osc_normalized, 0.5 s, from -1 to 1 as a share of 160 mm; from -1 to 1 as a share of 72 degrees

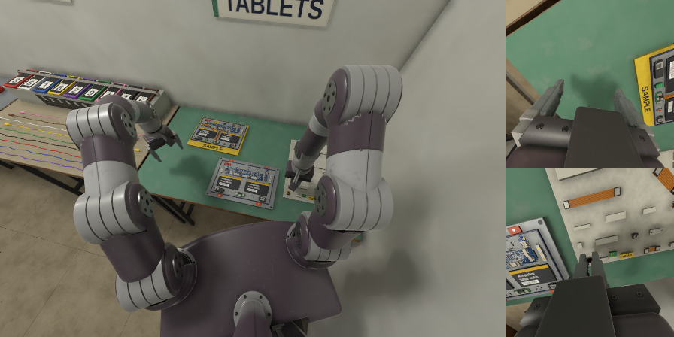R 302 -252 57, -1 -2 -100, -45 -89 3, 10. L 547 242 87, 1 0 -100, 50 -87 1, 94. Base. Camera 10 -15 719, 51 -11 -85, -21 -98 0

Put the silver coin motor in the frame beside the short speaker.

[-0.043, 0.856, -0.015, -0.001, -0.001, 0.003, 0.84, -0.002, 0.005, 0.000, 0.000, 0.000, 0.000, -1.00, 0.000, 0.000, 0.000]
